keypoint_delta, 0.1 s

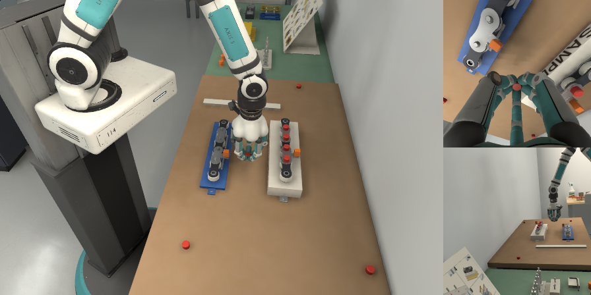R 78 676 684, 0 100 0, 91 -1 -42, 15, tips 0 -15 146, 14 -4 146, 8 13 147, -10 12 147, -15 -5 147. Base. Camera 1620, 0 69 72, 100 0 0

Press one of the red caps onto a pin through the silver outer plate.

R471496543511499495485500507t500511494i487502493m491487492r511487491l516505491 B500500500
